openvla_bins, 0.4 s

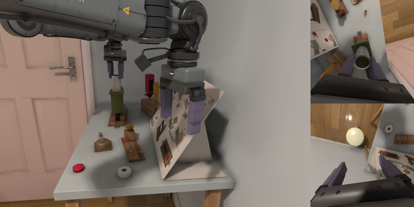R 54 37 456, -2 95 31, -51 -27 82, 94. L -189 -133 957, -2 95 31, -93 -13 33, 43. Base. Camera 414, 2 -95 -31

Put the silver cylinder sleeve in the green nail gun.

128 128 128 128 128 128 255 128 132 130 128 128 128 92 128 128 128
